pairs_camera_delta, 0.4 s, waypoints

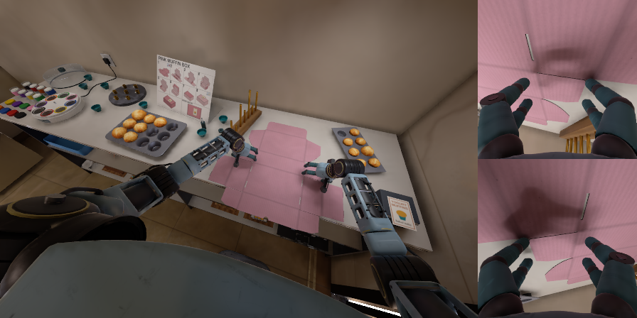R 361 68 758, -5 16 99, -93 -37 1, 81, tips 18 -49 131, 19 49 131, -19 49 131, -19 -49 131. L 40 -21 821, 30 26 92, -93 -14 35, 81, tips 18 49 131, 19 -49 131, -19 -49 131, -19 49 131. Base. Head 18 55. Camera 693, 0 -57 -82

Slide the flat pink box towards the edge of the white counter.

R: position x=-20 y=+26 z=-26 rotation rx=-9.0 ry=-3.9 rz=+0.5 grip=-1 thumb thumb_x=+1 thumb_y=+1 thumb_z=+0 index index_x=+0 index_y=+1 index_z=+0 middle middle_x=+0 middle_y=+0 middle_z=+0 ring ring_x=+0 ring_y=-1 ring_z=+0 | L: position x=-22 y=+25 z=-26 rotation rx=-9.1 ry=-1.1 rz=+3.2 grip=+1 thumb thumb_x=+2 thumb_y=+0 thumb_z=+0 index index_x=+0 index_y=-1 index_z=+0 middle middle_x=+0 middle_y=-1 middle_z=+0 ring ring_x=+0 ring_y=+1 ring_z=+0 | base forward=+0 left=+0 turn_left=+0.0
